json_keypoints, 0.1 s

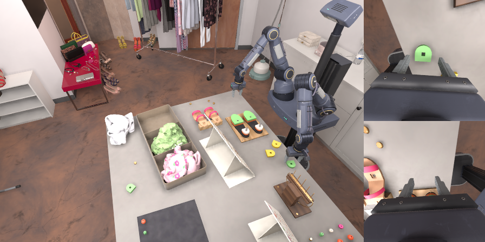R 403 -278 128, 0 0 -100, -100 1 0, 55. L 348 370 50, 0 0 -100, 95 -30 0, 76. Base. Camera 1191 900 1241, -17 -68 -71, -95 31 -7
{"right": {"points": [402.6, -278.3, 247.6, 440.6, -278.8, 127.8, 365.5, -277.7, 127.5]}, "left": {"points": [348.3, 369.1, 169.9, 394.1, 355.2, 49.9, 302.9, 383.8, 49.9]}, "base": [0.0, 0.0, 0.000]}

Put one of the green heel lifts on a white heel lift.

{"right": {"points": [402.7, -277.9, 247.6, 440.7, -278.6, 127.8, 365.6, -277.5, 127.5]}, "left": {"points": [345.7, 370.3, 143.4, 391.2, 356.0, 23.3, 299.8, 383.9, 23.4]}}
